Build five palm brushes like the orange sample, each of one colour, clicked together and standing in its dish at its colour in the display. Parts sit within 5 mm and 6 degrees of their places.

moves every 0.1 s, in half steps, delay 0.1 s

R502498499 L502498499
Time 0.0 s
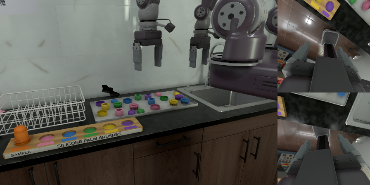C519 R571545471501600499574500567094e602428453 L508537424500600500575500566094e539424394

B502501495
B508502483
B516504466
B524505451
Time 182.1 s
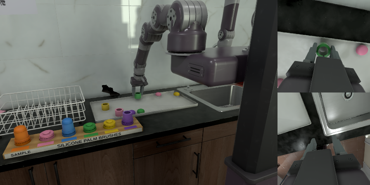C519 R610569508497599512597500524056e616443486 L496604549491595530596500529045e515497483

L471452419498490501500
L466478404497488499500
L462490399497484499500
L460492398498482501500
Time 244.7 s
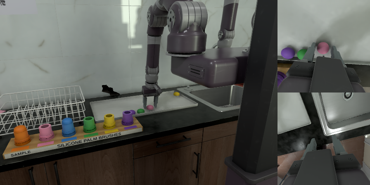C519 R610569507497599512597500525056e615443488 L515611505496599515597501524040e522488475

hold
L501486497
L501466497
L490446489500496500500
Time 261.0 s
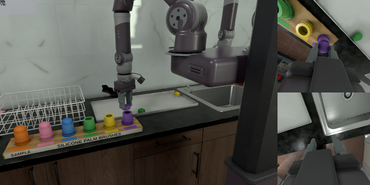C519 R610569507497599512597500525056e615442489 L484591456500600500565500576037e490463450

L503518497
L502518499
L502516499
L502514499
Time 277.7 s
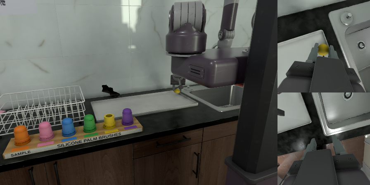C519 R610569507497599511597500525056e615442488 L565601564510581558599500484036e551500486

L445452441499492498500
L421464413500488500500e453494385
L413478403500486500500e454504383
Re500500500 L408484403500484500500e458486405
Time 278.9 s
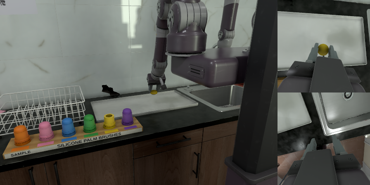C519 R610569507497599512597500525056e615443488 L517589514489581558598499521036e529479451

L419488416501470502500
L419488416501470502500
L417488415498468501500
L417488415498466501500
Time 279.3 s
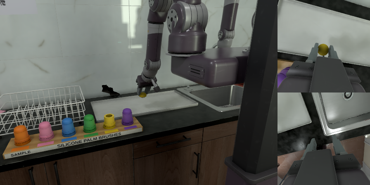C519 R610569507497599512597500525056e615443488 L499587495477581554591499541036e521473446

L419488414499464503500
L419486414499464503500
L421486413498462501500
L421488413500460500500
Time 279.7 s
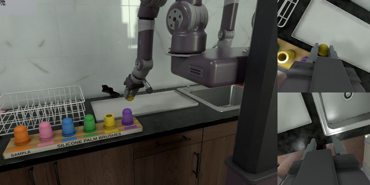C519 R610569507497599512597500525056e615443488 L484584479465581547579499561036e515470441

L421488413499460503500
L421486413499462503500
L425490414498464501500
L429494419498466501500
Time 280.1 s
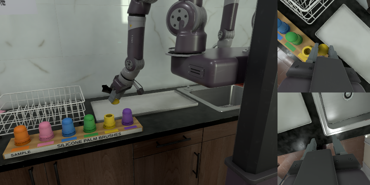C519 R610569507497599512597500525056e615443488 L466582461453581536559498581036e507468432

L448502442499474503500
L473512467498484501500
L491514486
L499510496
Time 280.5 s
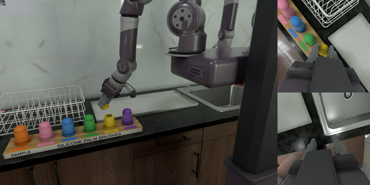C519 R610569507497599512597500525056e615443488 L457584451448581527545499589036e502470427

hold
hold
L509500495
L514502491e498502501
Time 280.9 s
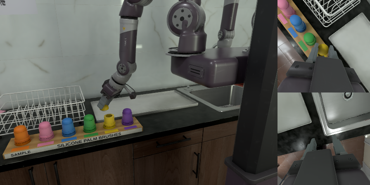C519 R610569507497599512597500525056e615443488 L457585451448581527545500589036e501470427

L518506490501500502500e494504502
L519510489e491508503
L518514490e489512504
L513516493e489514504
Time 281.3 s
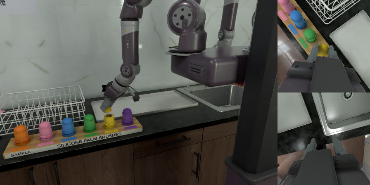C519 R610569507497599512597500525056e615443488 L461587449447581527545500589036e501471428

L505518496e487516505
L501518497e483518506
L502518499e483518506
L502516499e486516507
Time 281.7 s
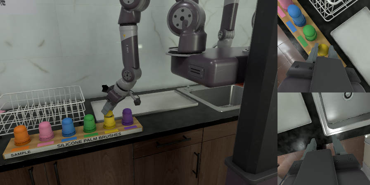C519 R610569507497599512597500525056e615443488 L461591448447580527545500589036e497475429

L502514499e485516505
L503518497e485518505
L503524497e485522505
L503528497
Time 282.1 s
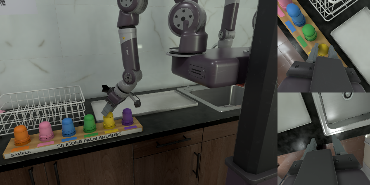C519 R611569507497599512597500525056e615443488 L462593448446579528545500589036e495477431

L502528499
hold
hold
L501516497
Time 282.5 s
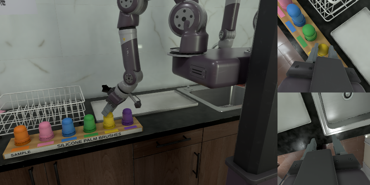C519 R611569507497599512597500525056e615443487 L462593448445579528545500589036e494478431

L501504497
L501502497
L502504499499502496518
L504502499
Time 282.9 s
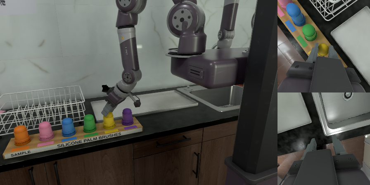C519 R610569507497599512597500525056e616443487 L462593448448581527546499589054e494477431

L501498497500500500500
hold
L502496499
L502482499
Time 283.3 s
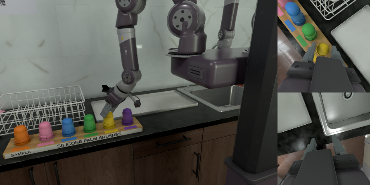C519 R610569507497599512597500525056e616443487 L462593448448581527546499589054e494477431

L504464499500500500505
L513446493495500493500
L523434488493500486512
L534432482490500478500
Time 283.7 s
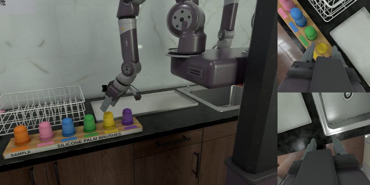C519 R610569507497599512597500525056e616443487 L463584447451583526546500589068e496469430

L541436479486500473508
L543440478486500471500
Re499500498 L539442478486500473503e525430487
L532454482488500479500
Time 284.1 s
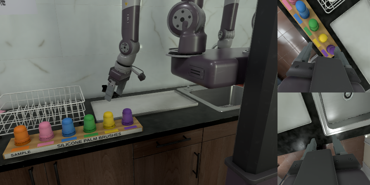C519 R610569507497599512597500525056e616443487 L472570443468593517546500589079e504450426

L523470488492500484500
L513484493494500489500
L505490496
L501496497499500498500
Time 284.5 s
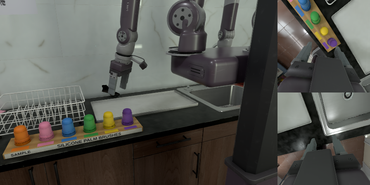C519 R610569507497599512597500525056e616443487 L476564441477597512546500589079e507442424

hold
hold
L502498499
hold
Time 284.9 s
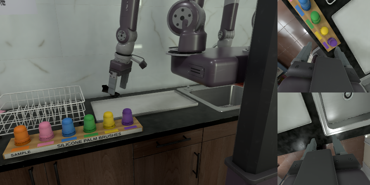C519 R610569507497599512597500525056e616443487 L476564441478597512546500589079e507442424

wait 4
L499500498
hold
hold
hold
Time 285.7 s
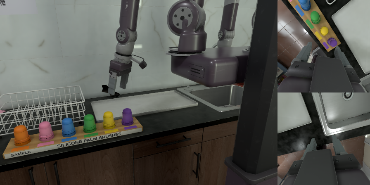C519 R610569507497599512597500525056e616443487 L476564441478597512546500589079e507442424

hold
hold
hold
hold
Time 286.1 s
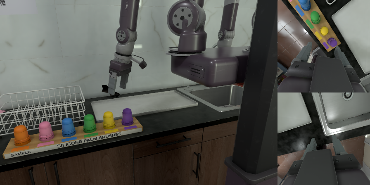C519 R610569507497599512597500525056e616443487 L476564441478597512546500589079e507442424

hold
hold
hold
hold
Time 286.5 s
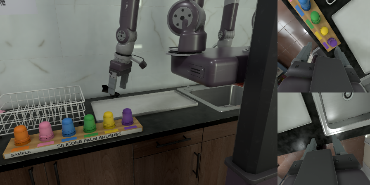C519 R610569507497599512597500525056e616443487 L476564441478597512546500589079e507442424

done
